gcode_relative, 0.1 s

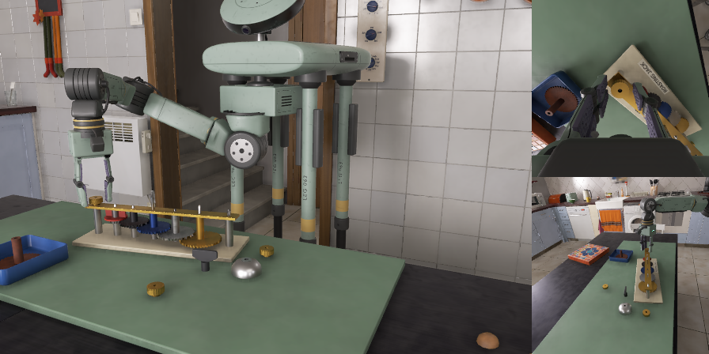R 680 -77 115, 0 0 -100, -92 40 0, 42. Base. Camera 1258 811 395, -79 -57 -24, -58 81 0

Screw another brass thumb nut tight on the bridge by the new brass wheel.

G91 G1 X-0.8 Y1.9 Z11.5 A0.0 B0.0 C3.5 S41.6
